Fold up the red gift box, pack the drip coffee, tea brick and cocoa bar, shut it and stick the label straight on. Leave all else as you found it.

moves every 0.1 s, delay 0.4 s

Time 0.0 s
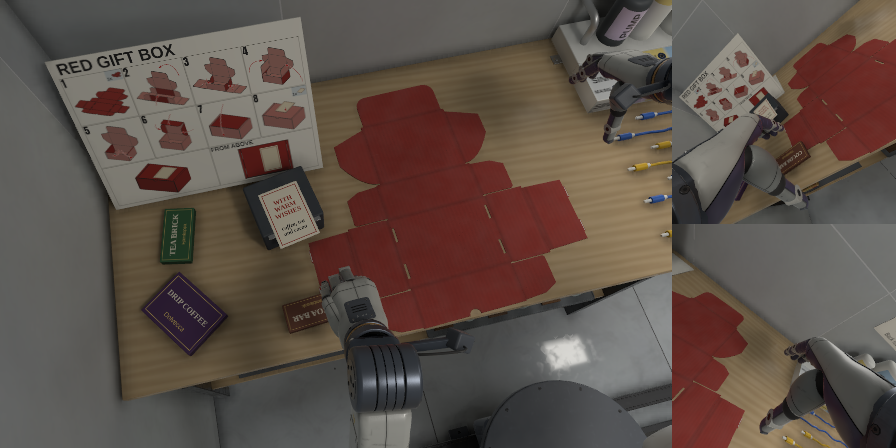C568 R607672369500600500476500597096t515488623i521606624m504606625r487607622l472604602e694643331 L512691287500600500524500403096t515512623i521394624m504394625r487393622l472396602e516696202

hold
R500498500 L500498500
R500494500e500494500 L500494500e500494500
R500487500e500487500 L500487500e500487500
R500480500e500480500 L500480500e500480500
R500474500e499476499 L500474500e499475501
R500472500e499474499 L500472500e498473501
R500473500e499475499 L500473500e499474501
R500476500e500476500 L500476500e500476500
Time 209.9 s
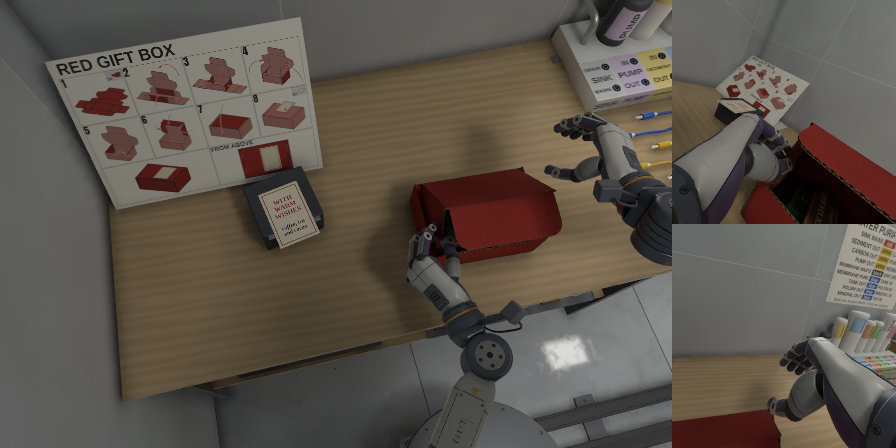C568 R588675351460582540524467591051t515514624i521580626m504580625r488580621l473582610e684653300 L546702325521531593592526471000t516461624i521444626m504448624r488452621l473449610e522692200

R473507472491489482500e463494514
R473508471491489483500e462494512
R475508473492489484500
R478507476493491485500
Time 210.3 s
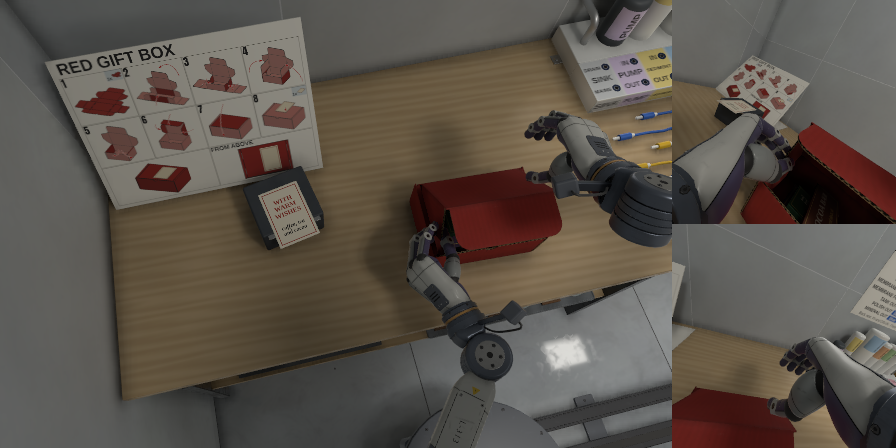C568 R578674344476594525504475597051t515514624i521580626m504580625r488580621l473582610e671649308 L546702325521531593592526471000t516461624i521444626m504448624r488452621l473449610e522692200

R485505482495493489500
R492502491
hold
R500501500499500500500
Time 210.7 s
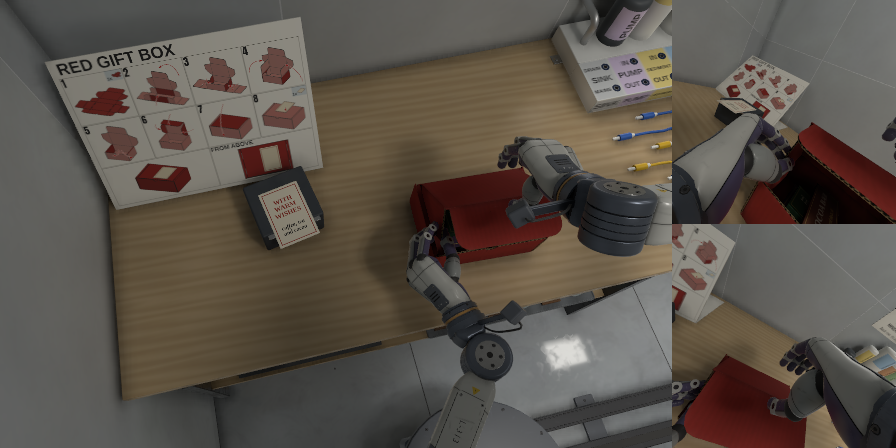C568 R569677334494599513486486598051t515514624i521580626m504580625r488580621l473582610e657647312 L546702325521531593592526471000t516461624i521444626m504448624r488452621l473449610e522692201

hold
hold
R501507500
R502514500501501500500
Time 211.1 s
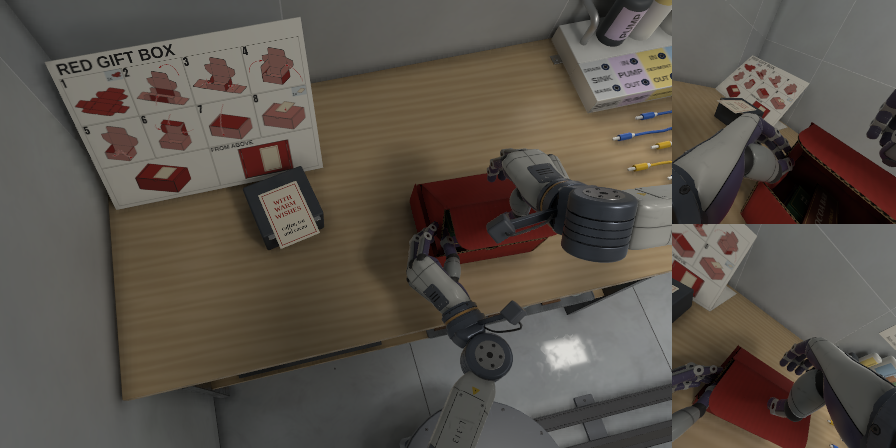C568 R567678331499599510483490598051t515514624i521580626m504580625r488580621l473582610e654647312 L546702325521531593592526471000t516461624i521444626m504448624r488452621l473449610e522692201

R502520500
R502521500502500500500 Lt496494498i500506498
R502520500 Lt499498499i500502499m500501500
R502520499501500500500 Lt500501500i500499500m500499500r500499500l500499500
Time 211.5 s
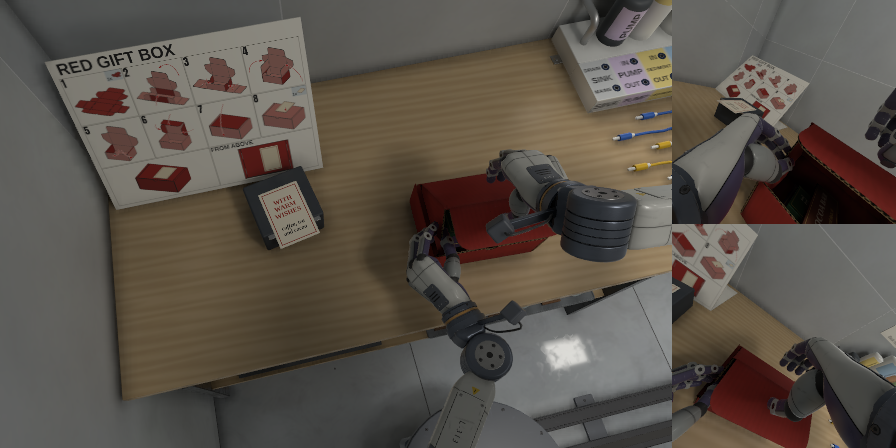C568 R567680331499599510483490598051t515514624i521580626m504580625r488580621l473582610e654648312 L546702325521531593592526471000t516461624i521444626m504448624r488452621l473449610e522692201

R501513499 Lt500503500i500496500m500496500r500496500l500496500
R501507500 Lt500505500i500495500m500494500r500494500l500495500
Lt499512500i500488500m500488501r500487500l500481500
L500499499t499509500i500489500m500488501r500483501l498485500
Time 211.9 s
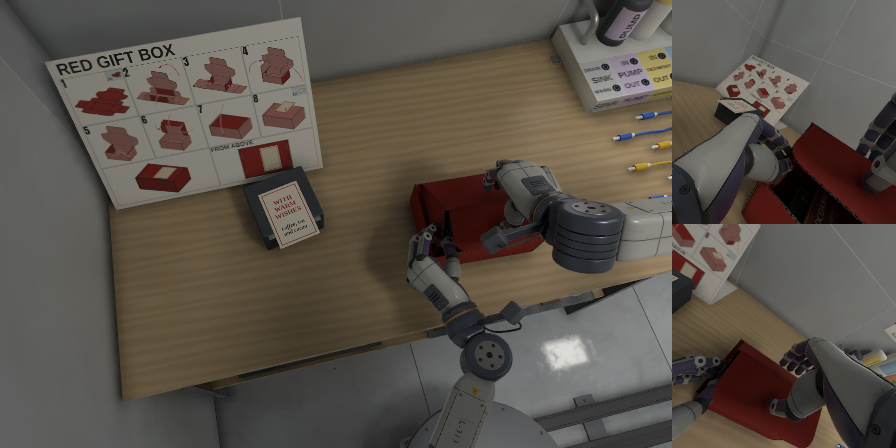C568 R568687331499599512483488598051t515514624i521580626m504580625r488580621l473582610e655651310 L546702325521531593592526471002t516463624i521443625m504448625r488452621l473449610e522692200

L498497492i500494500r499487500l500489500
L496494482m500495500l500496499
L491489471i500502500
L484486466500500501500r500499500
